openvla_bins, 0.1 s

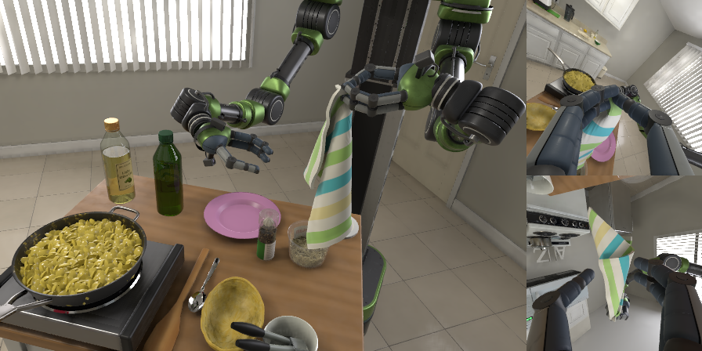R -9 -33 868, 88 45 -13, 35 -46 81, 55, tips 0 -37 145, 12 35 147, -12 35 147. L 156 -156 700, -99 1 15, 6 -88 47, 0, tips 0 6 143, 12 -2 143, -12 -9 146. Camera 725, 7 -85 -52

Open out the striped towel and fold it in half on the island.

128 128 128 128 128 128 112 128 128 128 128 128 128 128 128 128 128 128 128 128 128 128 0 128 128 128 128 128 128 128 128 128
